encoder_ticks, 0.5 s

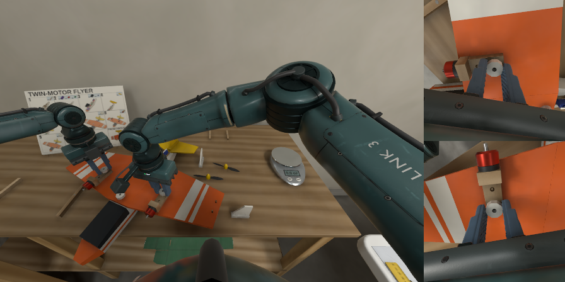R joints 107 -16 -111 77 112 -71 101, 373 150 103, 1 -3 -100, 26 97 -3, 24. L joints 106 66 -115 95 96 -80 -103, 461 384 103, 0 -1 -100, 76 -65 0, 22. Torso joints 374. Base. Head 0 38. Camera 115 0 494, 79 0 -61, 0 -100 0
3265,1866,784,2927,3324,1236,3199,24,3258,2796,744,3131,3145,1139,876,22,374,0,0,2048,2048,2480

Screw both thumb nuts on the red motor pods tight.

3289,1859,759,2930,3357,1261,3560,39,3246,2797,758,3134,3135,1134,507,33,374,0,0,2048,2048,2480
